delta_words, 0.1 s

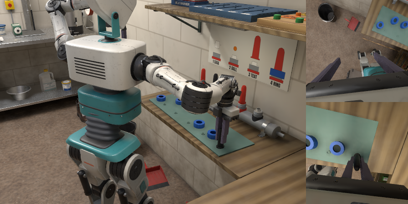R 286 669 1067, 0 100 0, 50 0 -86, 22. L -218 393 1567, 0 100 0, 85 0 -53, 128. Base. Camera 718, 0 42 91, 100 1 0

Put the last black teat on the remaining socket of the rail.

R right 9 up 11 away 9 tipaway 0 close 4 L right 0 B500500500
